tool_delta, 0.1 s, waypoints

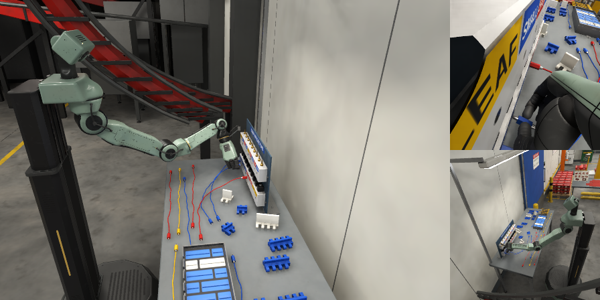R 83 830 1535, 35 91 21, 6 20 -98, 0, tips 22 40 128, 25 67 131, 8 53 85, -13 49 75. Base. Camera 885, 0 43 90, 100 -1 0

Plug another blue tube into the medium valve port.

R500500500500499499499t501504499i501495498m500500497r500500498 B500500500
